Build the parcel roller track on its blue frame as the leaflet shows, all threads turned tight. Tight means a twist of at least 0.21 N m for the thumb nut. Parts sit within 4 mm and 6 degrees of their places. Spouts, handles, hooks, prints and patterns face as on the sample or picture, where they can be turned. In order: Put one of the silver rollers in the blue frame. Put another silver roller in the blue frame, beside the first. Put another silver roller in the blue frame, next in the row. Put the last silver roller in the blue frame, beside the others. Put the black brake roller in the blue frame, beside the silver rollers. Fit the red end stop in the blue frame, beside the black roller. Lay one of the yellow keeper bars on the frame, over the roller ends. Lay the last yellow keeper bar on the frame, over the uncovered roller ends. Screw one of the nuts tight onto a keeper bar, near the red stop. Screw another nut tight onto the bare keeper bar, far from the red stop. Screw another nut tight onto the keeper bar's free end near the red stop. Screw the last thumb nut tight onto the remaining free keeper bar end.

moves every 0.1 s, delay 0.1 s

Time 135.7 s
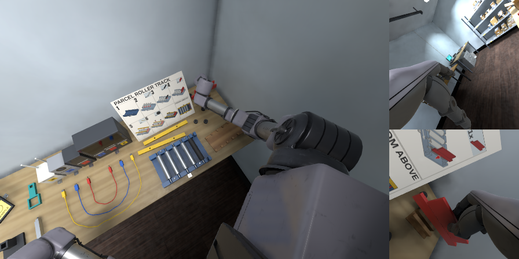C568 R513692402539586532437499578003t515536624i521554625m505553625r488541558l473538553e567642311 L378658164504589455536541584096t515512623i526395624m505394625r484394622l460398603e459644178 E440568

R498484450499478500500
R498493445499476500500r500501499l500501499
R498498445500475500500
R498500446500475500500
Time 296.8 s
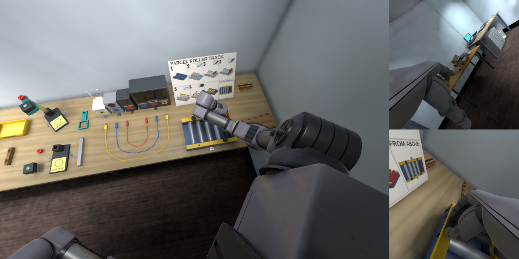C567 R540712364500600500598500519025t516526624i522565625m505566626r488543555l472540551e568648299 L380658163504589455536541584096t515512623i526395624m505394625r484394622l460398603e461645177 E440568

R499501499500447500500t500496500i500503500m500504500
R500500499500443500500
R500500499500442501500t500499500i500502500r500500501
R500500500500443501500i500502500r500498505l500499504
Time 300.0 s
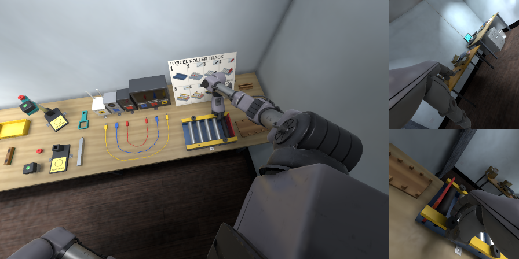C567 R540712363500600500515500401033t516523624i523570625m505570626r489540566l473538559e568634322 L380658163504589455536541584096t515512623i526395624m505394625r484394622l460398603e461645177 E440568

R501501500500508500500t500505500m500495500
R500500500500512500500t500505500i500496500m500496500
R500499500500522500500t500499500i500496500m500496500
R500500499500532500500i500496500m500499500
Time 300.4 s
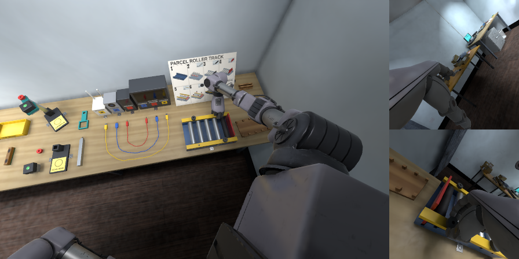C567 R540712363500600500503500400025t515526625i522566625m505566625r489540566l473538559e570633323 L380658163504589455536541584096t515512623i526395624m505394625r484394622l460398603e461645177 E440568

R501500499500544500500t501504499i500499500
R500500500500553500500t501509498i500499499m500497498r500500499l500500499
R500500500500556500500t501514497i500497499m500495498r500500497l500500497
R499500499500558501500i500496499
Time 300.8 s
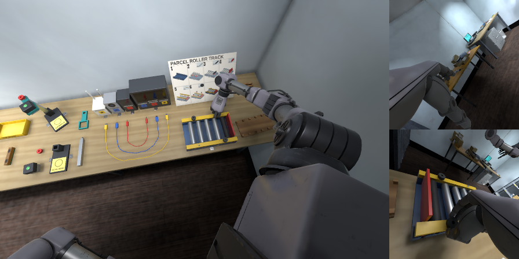C567 R540712363501600500439501421023t515527624i522564625m505565625r489540565l473538559e591623324 L380658163504589455536541584096t515512623i526395624m505394625r484394622l460398603e461645177 E440568

R499499500501558501500i500496499m500494498r500500497l500500498
R499500500501555501500t501510498r500500497l500500498
R499500500501547501500l500500498
R500500500500536501500r500500497l500500498
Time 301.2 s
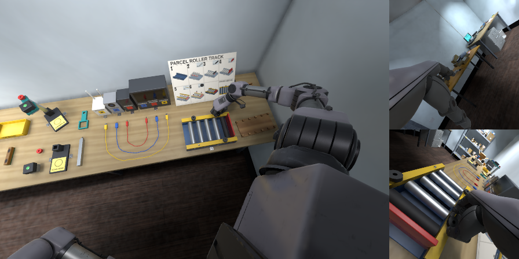C567 R540712362502600500402501481022t514528624i522564625m505565625r489540562l473538556e605613323 L380658163504589455536541584096t515512623i526395624m505394625r484394622l460398603e460645177 E440568

R500500501501531501500
R500500501501530501500t501509498r500501497l500501498
R499500500501530500500t501510498l500501498
R499500501500531500500l500501498
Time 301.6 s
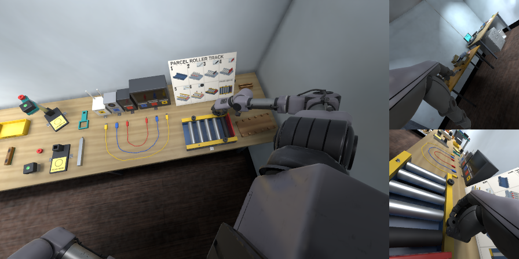C567 R540712362500600500404501528022t515528624i522564625m505565625r489540558l473538554e612614315 L380658163504589455536541584096t515512623i526395624m505394625r484394622l460398603e461645177 E440568

R499500501501531500500r500501499
R500500501501533500500l500501499
R500500501501540500500t501507498i500497499m500495498r500501499
R500500501501546500500m500494498r500501499
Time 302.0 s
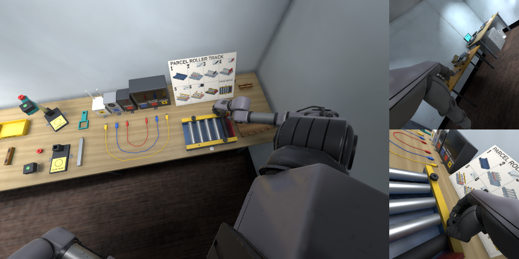C567 R539712362501600499426501567022t515528624i522564625m505565625r488542557l472539552e612623303 L380658163504589455536541584096t515512623i526395624m505394625r484394622l460398603e461645177 E440568

R500500502501551500500t501508498i500496499
R500500502501556500500t501510498m500493498
R500500502501558500500
R500500501500557499500
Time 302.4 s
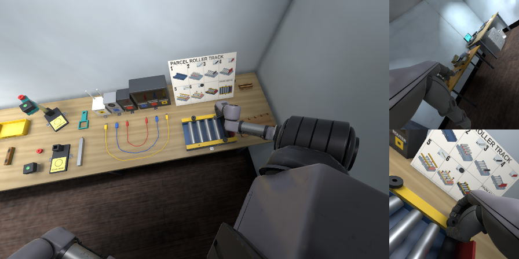C567 R539712363500600499489501599022t515527624i522564625m505565625r488543556l472540551e604635292 L380658163504589455536541584096t515512623i526395624m505394625r484394622l460398603e461645177 E440568

R501500501500558499500
R501500501500558499500
R501500500500557499500
R501499500499558499500
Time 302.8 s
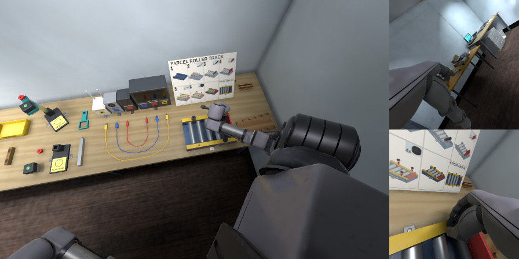C567 R539712363499600500565500576022t515528624i522564625m505565625r488543556l472540551e583647290 L380658163504589455536541584096t515512623i526395624m505394625r484394622l460398603e461645177 E440568

R501499500499553499500
R501499500499547499500
R501499500499530499500
Rt499506498i500498499m500495497
